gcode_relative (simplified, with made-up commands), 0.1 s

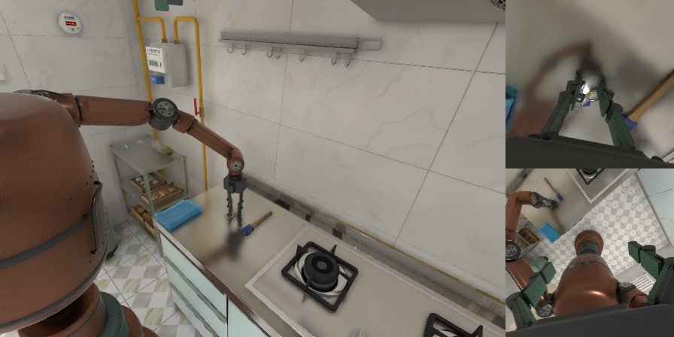R 412 -127 804, 0 0 -100, 0 -100 0, 138. L 677 206 23, 0 1 -100, 66 -75 0, 35. Camera 338 -653 768, 39 78 -49, 91 -42 5

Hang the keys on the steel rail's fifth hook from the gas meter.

T1 G91 G1 X0.1 Y0.1 Z10.4
T2 G91 G1 X0.1 Y0.4 Z10.5 A0.0 B0.0 C0.0 S31.3
